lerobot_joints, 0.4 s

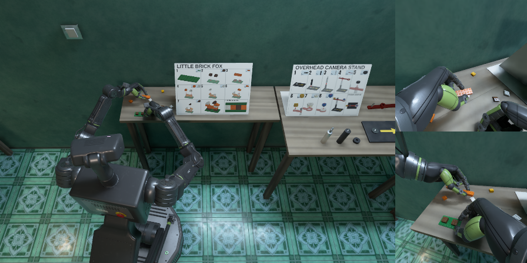R joints 51 14 -42 92 48 -68 54, 554 56 794, -11 64 -76, 99 16 -1, 6, tips 16 32 123, 16 63 125, 6 43 69, -9 40 61, -21 40 55. L joints 55 18 -26 77 52 -68 40, 656 83 825, 4 -67 -74, -100 -3 -2, 5, tips 16 -32 123, 16 -60 124, 6 -44 66, -10 -40 59, -21 -41 53. Torso joints 221. Base. Camera -354 -431 2108, 54 10 -84, 19 -98 0
{"right_j1.pos": 51.4, "right_j2.pos": 14.3, "right_j3.pos": -41.5, "right_j4.pos": 92.4, "right_j5.pos": 48.4, "right_j6.pos": -67.9, "right_j7.pos": 54.2, "right_grip.pos": 6, "right_thumb_x.pos": 16.3, "right_thumb_y.pos": 31.9, "right_thumb_z.pos": 123.4, "right_index_x.pos": 15.7, "right_index_y.pos": 62.7, "right_index_z.pos": 124.5, "right_middle_x.pos": 6.5, "right_middle_y.pos": 43.4, "right_middle_z.pos": 68.5, "right_ring_x.pos": -9.5, "right_ring_y.pos": 40.5, "right_ring_z.pos": 61.2, "right_little_x.pos": -21.1, "right_little_y.pos": 39.7, "right_little_z.pos": 55.3, "left_j1.pos": 55.0, "left_j2.pos": 18.2, "left_j3.pos": -25.7, "left_j4.pos": 77.0, "left_j5.pos": 51.6, "left_j6.pos": -68.4, "left_j7.pos": 40.3, "left_grip.pos": 5, "left_thumb_x.pos": 15.8, "left_thumb_y.pos": -32.1, "left_thumb_z.pos": 123.2, "left_index_x.pos": 16.1, "left_index_y.pos": -60.0, "left_index_z.pos": 124.2, "left_middle_x.pos": 6.5, "left_middle_y.pos": -43.6, "left_middle_z.pos": 65.6, "left_ring_x.pos": -9.9, "left_ring_y.pos": -40.1, "left_ring_z.pos": 59.0, "left_little_x.pos": -21.4, "left_little_y.pos": -40.6, "left_little_z.pos": 53.0, "t1.pos": 220.9, "forward.pos": 0.0, "left.pos": 0.0, "turn_left.pos": 0.0}

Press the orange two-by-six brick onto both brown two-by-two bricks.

{"right_j1.pos": 51.2, "right_j2.pos": 14.3, "right_j3.pos": -41.7, "right_j4.pos": 92.2, "right_j5.pos": 48.3, "right_j6.pos": -67.9, "right_j7.pos": 54.1, "right_grip.pos": 5, "right_thumb_x.pos": 15.5, "right_thumb_y.pos": 33.1, "right_thumb_z.pos": 123.6, "right_index_x.pos": 15.0, "right_index_y.pos": 62.7, "right_index_z.pos": 124.7, "right_middle_x.pos": 6.5, "right_middle_y.pos": 44.4, "right_middle_z.pos": 65.6, "right_ring_x.pos": -10.4, "right_ring_y.pos": 41.4, "right_ring_z.pos": 58.4, "right_little_x.pos": -21.1, "right_little_y.pos": 40.7, "right_little_z.pos": 53.3, "left_j1.pos": 44.1, "left_j2.pos": 29.2, "left_j3.pos": -19.6, "left_j4.pos": 98.1, "left_j5.pos": 53.8, "left_j6.pos": -73.9, "left_j7.pos": 47.6, "left_grip.pos": 0, "left_thumb_x.pos": 17.0, "left_thumb_y.pos": -41.6, "left_thumb_z.pos": 120.1, "left_index_x.pos": 17.4, "left_index_y.pos": -51.5, "left_index_z.pos": 121.2, "left_middle_x.pos": 6.5, "left_middle_y.pos": -44.6, "left_middle_z.pos": 63.6, "left_ring_x.pos": -9.9, "left_ring_y.pos": -41.6, "left_ring_z.pos": 56.4, "left_little_x.pos": -21.4, "left_little_y.pos": -41.5, "left_little_z.pos": 51.6, "t1.pos": 220.8, "forward.pos": -0.1, "left.pos": 0.1, "turn_left.pos": 0.0}
